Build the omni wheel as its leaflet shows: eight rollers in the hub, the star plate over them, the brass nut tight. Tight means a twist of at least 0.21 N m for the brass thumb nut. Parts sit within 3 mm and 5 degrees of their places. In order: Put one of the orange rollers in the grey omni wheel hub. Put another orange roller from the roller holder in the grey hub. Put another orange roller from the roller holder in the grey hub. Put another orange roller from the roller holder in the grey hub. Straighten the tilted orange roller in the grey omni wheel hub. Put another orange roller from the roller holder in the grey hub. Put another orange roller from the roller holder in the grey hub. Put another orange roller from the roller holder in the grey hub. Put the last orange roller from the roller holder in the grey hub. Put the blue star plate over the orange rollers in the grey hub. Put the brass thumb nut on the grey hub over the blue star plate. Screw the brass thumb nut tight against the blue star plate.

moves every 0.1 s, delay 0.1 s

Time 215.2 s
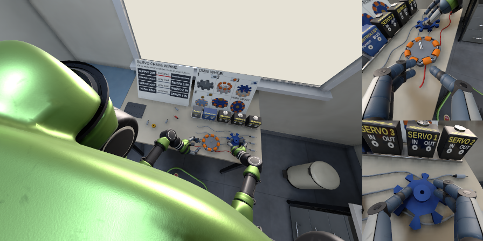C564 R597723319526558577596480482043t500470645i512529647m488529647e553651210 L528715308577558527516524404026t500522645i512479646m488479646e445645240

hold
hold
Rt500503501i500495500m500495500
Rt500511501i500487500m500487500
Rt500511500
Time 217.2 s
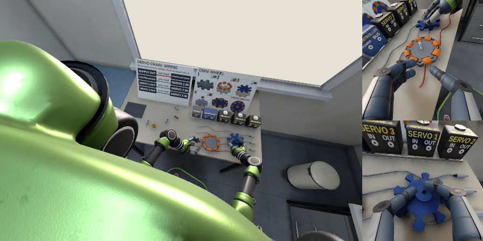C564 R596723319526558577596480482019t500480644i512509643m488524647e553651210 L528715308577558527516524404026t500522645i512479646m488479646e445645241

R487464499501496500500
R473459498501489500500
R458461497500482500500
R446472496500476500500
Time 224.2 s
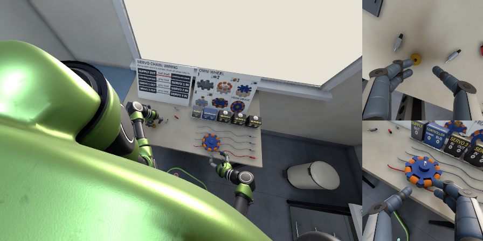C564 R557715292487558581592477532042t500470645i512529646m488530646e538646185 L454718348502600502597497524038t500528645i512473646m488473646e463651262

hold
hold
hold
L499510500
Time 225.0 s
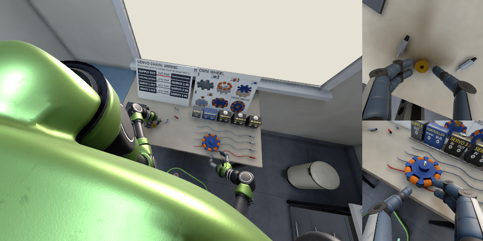C564 R557715292487558581592477532042t500470645i512529646m488530646e538646185 L451724349500600500596500527038t500528645i512473646m488473646e462651264

hold
L500501499
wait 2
Lt500492500i500507500m500508500
Lt500489500i500511500m500511500
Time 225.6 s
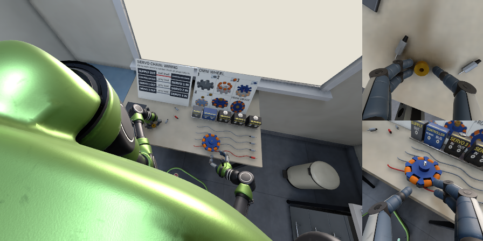C564 R557715292487558581592477532042t500470645i512529646m488530646e538646185 L451726349500600500596500527038t500528645i512473646m488473646e462651265

Lt500489500i500511500m500511500
Lt500498500i500501500m500502500
Lt500496498i500503499m500503499
Lt500491496i500507497m500506497
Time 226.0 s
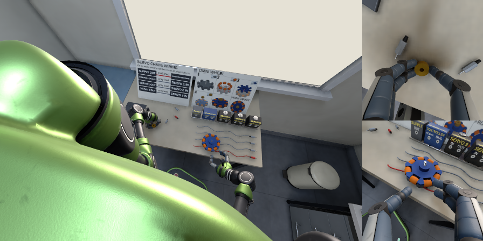C564 R557715292487558581592477532042t500470645i512529646m488530646e538646185 L451726349500600500596500527023t500521646i512480647m488481647e462651265

Lt500488495i500509497m500508497
Lt500488496i500510497m500509497
Li500510497m500509497
Lt500490497
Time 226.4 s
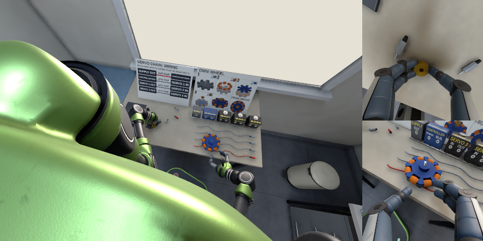C564 R557715292487558581592477532042t500470645i512529646m488530646e538646185 L451726349500600500596500527020t500518644i512480646m488482646e462651265

hold
hold
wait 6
L500496499
L501491499
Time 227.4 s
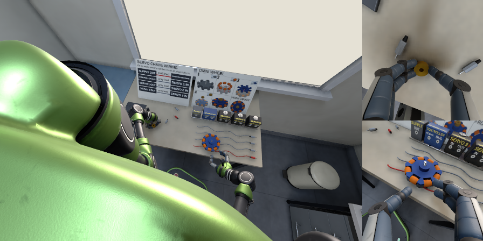C564 R557715292487558581592477532042t500470645i512529646m488530646e538646185 L451726349500600500596500527020t500518644i512481646m488482646e462651265

L505481497
L510468496
L523460492
L541458487
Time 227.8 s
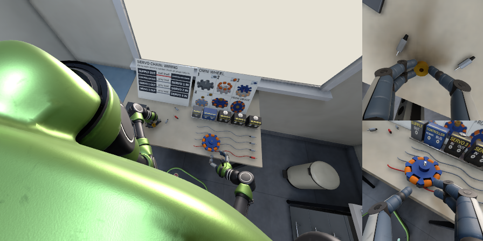C564 R557715292487558581592477532042t500470645i512529646m488530646e538646185 L452722348500600500596500527020t500518644i512481646m488482646e462651263

L559467481
L572479477
L578490475
L581497474
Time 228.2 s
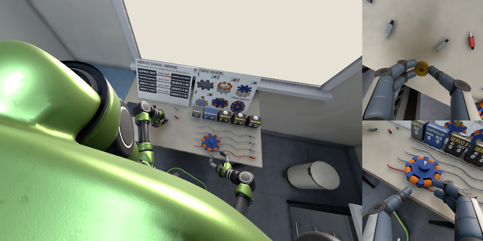C564 R557715292487558581592477531042t500470645i512529646m488530646e538646185 L468710344499600500596501527020t500518644i512481646m488482646e462650254

L581500473
L582501473
L582500474
L583500474
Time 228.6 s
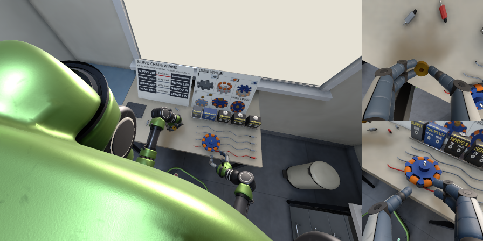C564 R557715292487558581592477531042t500470645i512529646m488530646e538646185 L493710336498600500596502527020t500518644i512481646m488482646e454649248

L583500474
L583500474
L583500474
L583500474
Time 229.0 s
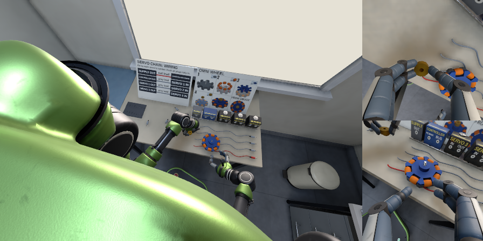C564 R557715292487558581592477531042t500470645i512529646m488530646e538646185 L519710328499600500596501527020t500518644i512481646m488482646e450650256

L578502476
L568504479
L552505483
L535504489
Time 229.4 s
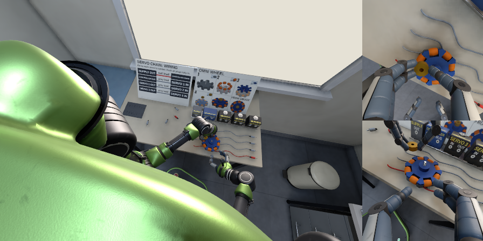C564 R557715292487558581592477531042t500470645i512529646m488530646e537646185 L544711320499600500596501527020t500518644i512481646m488482646e457651267

L520503493
hold
hold
hold
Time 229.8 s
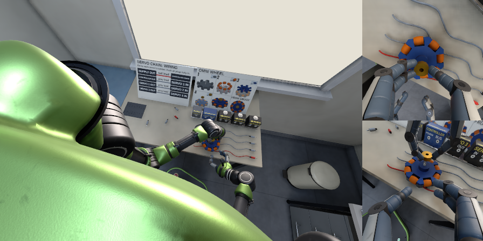C564 R557715292487558581592477532042t500470645i512529646m488530646e537646185 L553712317499600500596500527020t500518644i512481646m488482646e462651270

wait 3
L499499500
hold
hold
R499500499 L499500500
Re501497502 Le501496500
Re502493503 Le501492501
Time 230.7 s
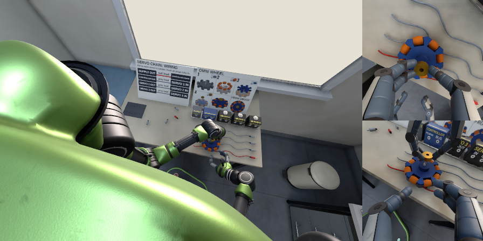C564 R557715292487558581592477532042t500470645i512529646m488530646e537646185 L554712317500600500596500527020t500518644i512481646m488482646e462651270

Re503488505 Le501486501
Re504485507 Le502482501
Re505481508 Le502478501
Re506479510 Le503475502
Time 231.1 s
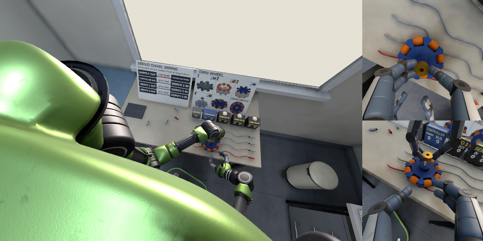C564 R557719292487558581592477532042t500470645i512529646m488530646e538647186 L554716317500600500596500527020t500518644i512481646m488482646e462652270

Re507478511 L499500499e504474502
Re507477511 Le504473502
Re507478511 Le504474502
Re507480511 Le505476503
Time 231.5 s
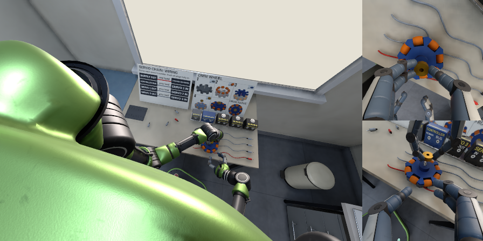C564 R557728292487557581592477532042t500470645i512529646m488530646e540648189 L553725317500600500596500527020t500518644i512481646m488482646e463652271

Re506483510 L499499499i500511496e504479502
Re505486508 Le504484502
hold
R499499499
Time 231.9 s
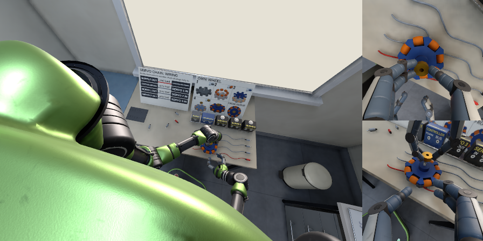C564 R557734292487557581592477531042t500470645i512529646m488530646e542649193 L553731317500600500596500527020t500519645i512481646m488482646e465652272

hold
hold
R501500502503502503500t500504500i500496500m500496500 L499500498500500501500
R503502506506504505500 L498501497499500502500
R505505512511508510500t500501500i500500501m500499500 L498502497
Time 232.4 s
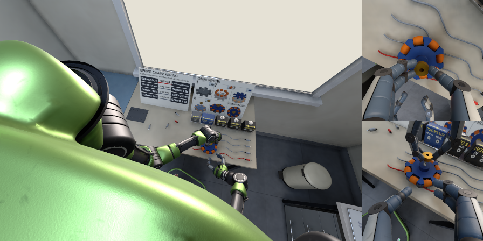C564 R557735292487557581592477531041t500471645i512528646m488529646e542649193 L553732317500600500596500527020t500519645i512481646m488482646e465651272

R507507517514510512500t500504499i500497500m500497500 L499502498
R508509519516511514500t500501500i500499500m500498500 L499503499
R508509520515511513500t500504499i500497499 L500503500
R506511517512509510500t500499500i500499500 L499504500
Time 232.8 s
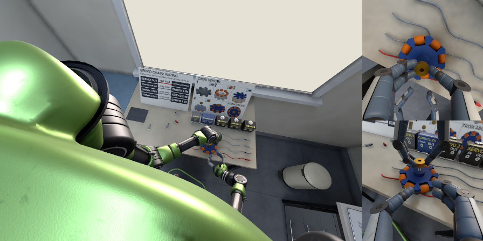C564 R559736297489544589597485520034t500475645i512525647m488526646e546650200 L553733317498600499596502527020t500519645i512481646m488482646e466651272

R504512513508506507500i500500501 L499504499
R502511508t500498501i500501501 L499503499
R500508504 L499503499
R499506501
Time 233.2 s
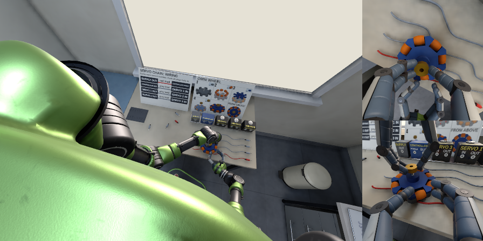C564 R561740302492533594599493511034t500474645i512525647m488525646e552651209 L553734317498600499596502527020t500519645i512481646m488482646e466651272

R499505499 L499502499
hold
hold
hold
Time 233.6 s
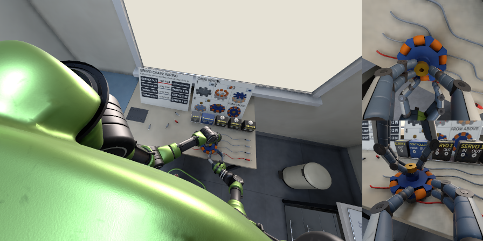C564 R561741302492532594599494511035t500474646i512525647m488525646e554651212 L553735317498600499596502527020t500519645i512481646m488482646e466651273

hold
R499502499 L500499500500503500500t500488496i500511496m500510497
R499502499500501499500 L500499500500508500500i500512496
Rt500501500 L500499500500516500500
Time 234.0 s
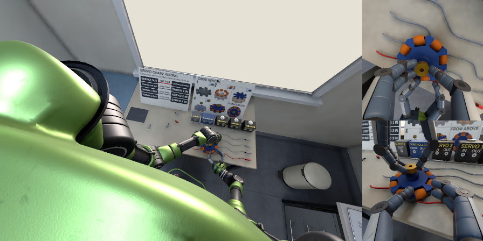C564 R561742303492532594599494510034t500474645i512525647m488525646e555651212 L553735317498600499597502524019t500518645i512481646m488482646e466651273

L499499499499525500500
L499500499499540500500
L499500499498555499500
L500500499498567499500
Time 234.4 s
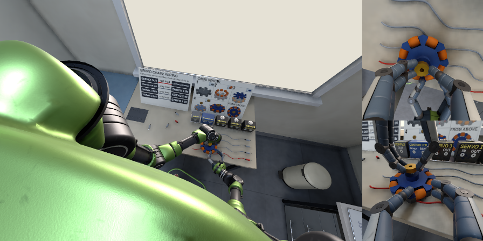C564 R561742303493532595599494510035t500474646i512525647m488525646e555651212 L553735317497600499600503496019t500519645i512482646m488483646e468651274

L499500499498574499500
L499500499498577499500
L499500499497578499500
L499499499497578499500
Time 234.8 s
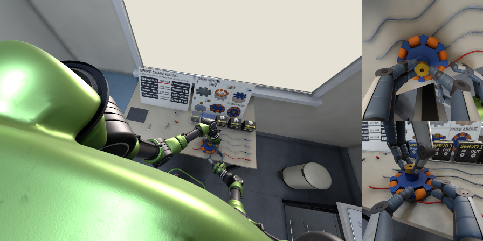C564 R561742303493532595599494510034t500474646i512525647m488525646e555651212 L553735317498600501558502419019t500519645i512482646m488483646e479648283

L499499499497578500500
L498499499497578500500
L498499500497578501500
L498499500498578501500
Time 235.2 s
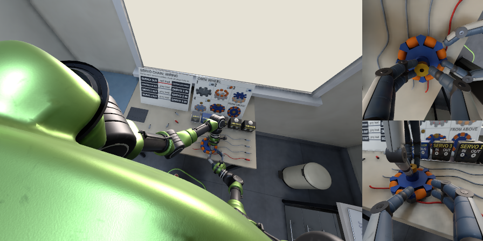C564 R561742303493532595599494510034t500474645i512525647m488525646e555651212 L553736316500600500477500403019t500519645i512482646m488483646e492643290

L498499500498578501500
Rt500501500 L498499500499578501500
L498499500499578501500
L499499501499578501500
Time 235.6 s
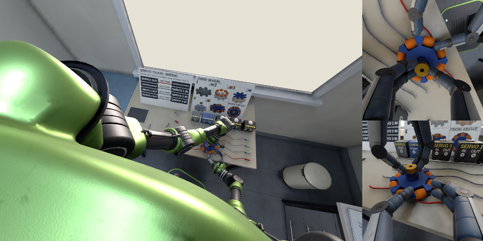C564 R561741302493532595599494510034t500474646i512525647m488525646e554651212 L552736316500600499417499445019t500519645i512482646m488483646e499640291

L499499501499578501500
L499500501500579501500
L499500501500579500500
L499500501500579500500
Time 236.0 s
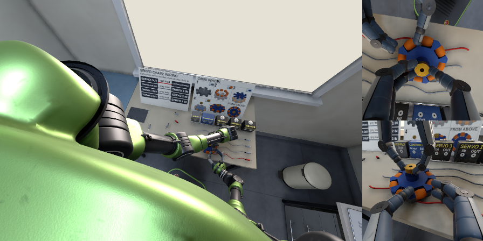C564 R561741302493532595599494510034t500474645i512525647m488525646e554651212 L552736317499600498404500527019t500519645i512482646m488483646e499641285

L500500501500579499500
L500500501500579499500
L500500501500579499500
L500500500500579499500
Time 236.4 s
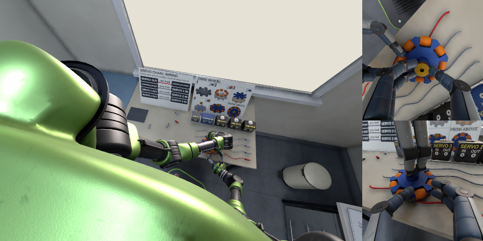C564 R561742303493532595599494510034t500474645i512525647m488525646e555651212 L553736317498600497458502591019t500519645i512482646m488483646e487647278

L500500500500578498500
L500500500500574498500
L500500500500568497500
L500500500501556497500
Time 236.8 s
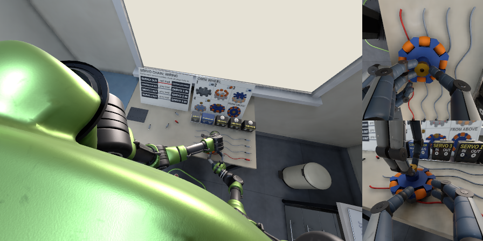C564 R561742302493532595599494510034t500474645i512525647m488525646e555651212 L553736317497600497539504592019t500519645i512482646m488483646e473650274

L500500500501542497500
L500500500501526498500
hold
hold
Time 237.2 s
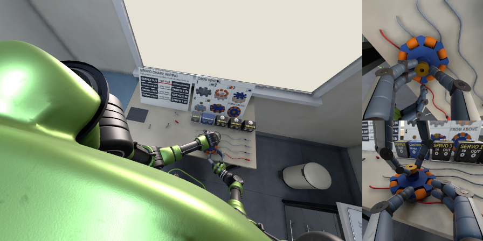C564 R561742303493532595599494510034t500474645i512525647m488525646e555651212 L553736317498600500576502565019t500519645i512482646m488483646e467651272

hold
hold
hold
L500500500500497500500t500492497i500506498m500506498
L500499500500493500500t500498500i500502500m500502500
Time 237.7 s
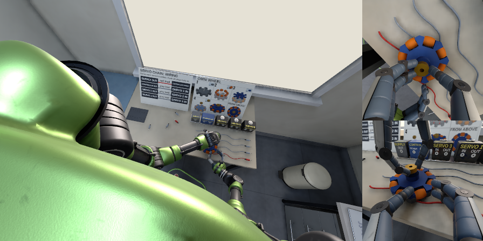C564 R561742303493532595599494510034t500474645i512525647m488525646e555651212 L553736317498600500577501564019t500519645i512482646m488483646e467651272

L500499500500484499500t500501500i500499500m500499500
L499499500500475499500t500503500i500498500m500498500
L499500500501459499500t500504500i500497500m500497500
L499499500501446500500i500497500m500497500
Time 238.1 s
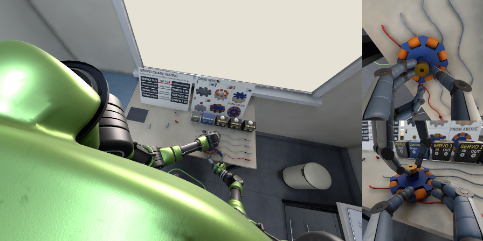C564 R561741303493532595599494510034t500474645i512525647m488525646e555651212 L553735317499600499564501577024t500522645i512480646m488481646e467651272

L499498500502434500500t500502500
L500498500502427500500m500497500
L500498500502424500500t500501500i500499500
L500498500502422500500t500501500i500498500m500498500
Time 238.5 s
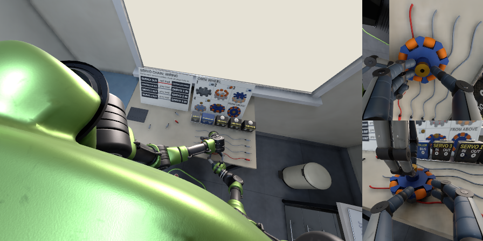C564 R561741303493532595599494510034t500474645i512525647m488525646e555651212 L553736317500600499499501600029t500524645i512478646m488477646e474650274

L499498500501422500500
L499498499500422501500t500501500m500499500
L498499499500422501500
L499499498499423501500
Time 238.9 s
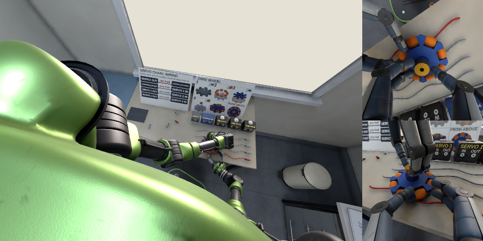C564 R561742303493532595599494510034t500474646i512525647m488525646e554651212 L552735317502600501417501556032t500525645i512476646m488476647e492645280

L498499498499423501500
L499498498498423501500
L499498498498422501500
L499499498498422500500
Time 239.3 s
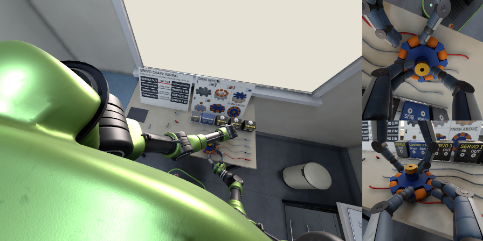C564 R561742302493532595599494510034t500474646i512525647m488525646e554651212 L552735317501600501401501485032t500525645i512476646m488476647e498641286

L499499499499422500500
L499499499499422500500
L500499499499422500500
L501500499499422499500
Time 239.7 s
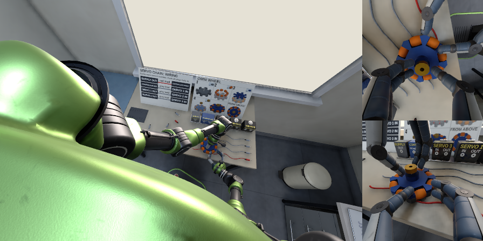C564 R561741302493532595599494510034t500474646i512525647m488525646e554651212 L552735316500600502447501415033t500525645i512476646m488476647e496641290

L500500499499422499500
L500500499499422498500
L500499499500422498500
L501499499500422498500
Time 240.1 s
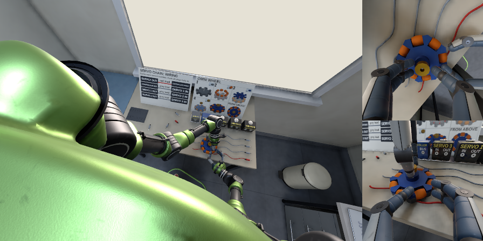C564 R561741302493532595599494510034t500474645i512525647m488525646e554651212 L553735316499600501529501404033t500525645i512476646m488476647e485646287

L501499500500422499500
L501499500500423498500
L500499501501427498500
L501499500502432498500
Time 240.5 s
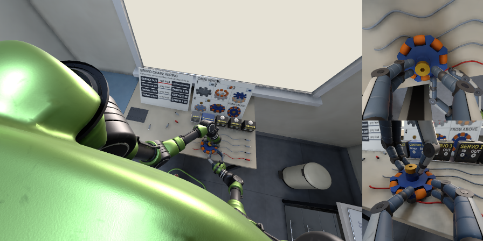C564 R561742302493532595599494510034t500474645i512525647m488525646e555651212 L553735317498600499595502468033t500525645i512476646m488476647e471650276

L501499500502444498500
L502499500502457498500
L502499500501473498500
L501499500
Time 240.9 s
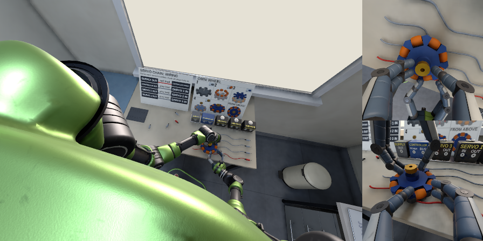C564 R561742303493532595599494510034t500474645i512525647m488525646e555651212 L553735317499600500598501519033t500525645i512476646m488476647e466651273

hold
Rt500500499 L499499500501498500500
Rt500500499
Rt500499500
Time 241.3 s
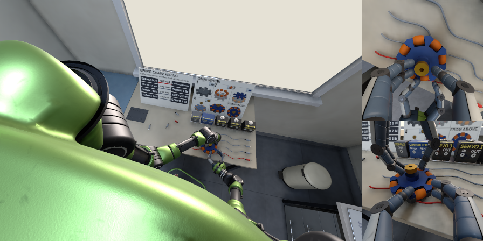C564 R561742303493532595599494510034t500474645i512525647m488525646e555651212 L553735317500600500596500527033t500525645i512476646m488476647e465651272

Rt500500501
R499502499 L500500499500501500500t500495500i500505500m500505500
R499503499 L500500499500504500500t500490500i500510500
L500500500500509500500t500495500i500506500m500505500
L500500500500518500500i500504500m500505500
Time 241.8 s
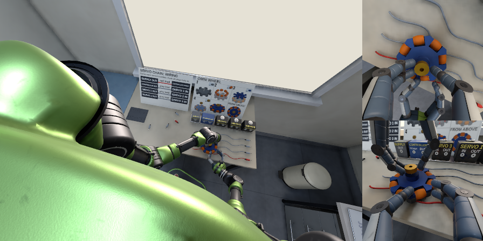C564 R561742303493532595599494510034t500474645i512525647m488525646e555651213 L553735317500600500597500525023t500520646i512480647m488479647e466651273

L499501500500528500500t500501500i500499500m500505500
L499501499499544500500t500494498i500504499m500502499
L499500499499557500500t500488496i500508497m500505498
L501499499499568499500t500482493i500513495m500508496
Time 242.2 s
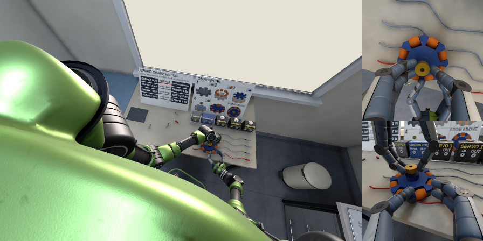C564 R561742303493531595599494510034t500474645i512525647m488525646e555651213 L553736317499600500600501492022t500521646i512481647m488483646e469651275

L500499499499574499500i500511496
L500499499499577499500m500508497
L499499499499578500500
L499498499499578500500i500511496
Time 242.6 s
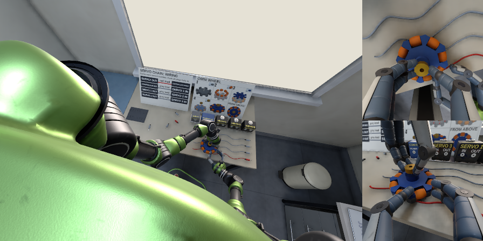C564 R561742303492531595599494510034t500474646i512525647m488525646e555651212 L553736316500600501571501430019t500519645i512482646m488483646e476649281

L499498500499578501500
L499498500499578501500
L498498500499578501500
L498498500499578501500
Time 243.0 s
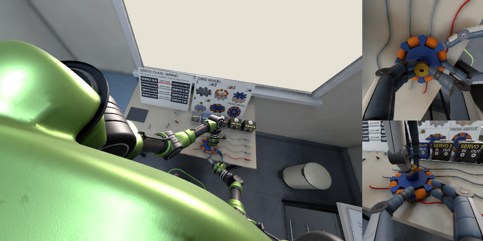C564 R561742303493531595599494510034t500474646i512525647m488525646e555651212 L553736316501600501483501402019t500518645i512482646m488483646e492643290

L499498500500578502500
L499498500500578502500
L499498501501578502500
L499498501501578501500
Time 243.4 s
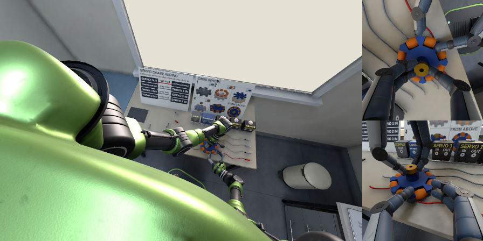C564 R561742302492531595599494510034t500474646i512525647m488525646e555651212 L552736316501600500420501440019t500518645i512482646m488482646e498640290

R499503499499500499500 L499498501501579501500
L500499501501579501500
L500499501501579501500
L500499501502578501500
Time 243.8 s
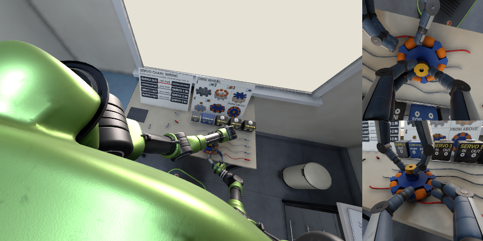C564 R561742302492532595599494510034t500474646i512525647m488525646e555651212 L552736317501600499402501521019t500518645i512482646m488482646e497642284

Rt500499500 L500499500502579500500
L500499500502579500500
L500499500501579500500t500486495m500509497
R499503499 L500499500501579499500
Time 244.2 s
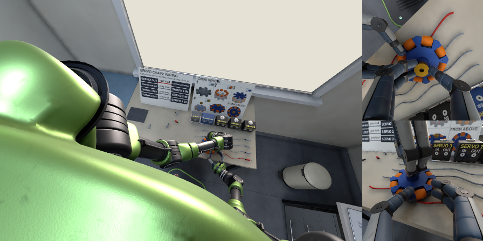C564 R561742303492531595599494510034t500474645i512525647m488525646e555651212 L553736317500600498452501588019t500518645i512482646m488482646e485647277

L500499500501578499500
L500499499502573498500
Rt500499501 L500499499502567498500
L500499500502553498500
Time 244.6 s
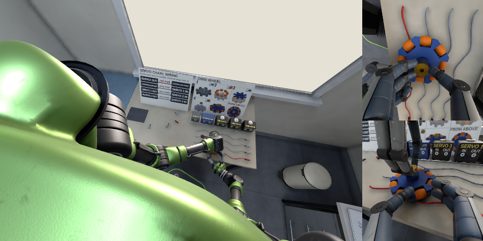C564 R561742303492531595599494510034t500474645i512525647m488525646e555651213 L553736317498600498543502590019t500519645i512482646m488483646e469651273

L500499500501539498500
L500499500501523498500
hold
hold
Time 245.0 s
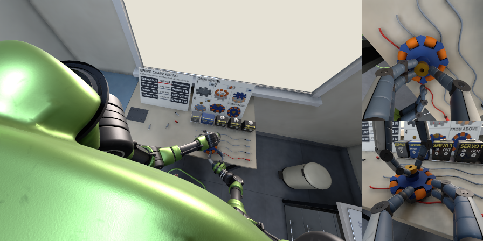C564 R561742303492531595599494510034t500474646i512525647m488525646e555651213 L553736317499600500575501566019t500518645i512482646m488483646e467651272

hold
hold
hold
L500499500500497500500t500492497i500506498m500505498
R499502499 L499498501500492500500t500499500i500501500m500501500
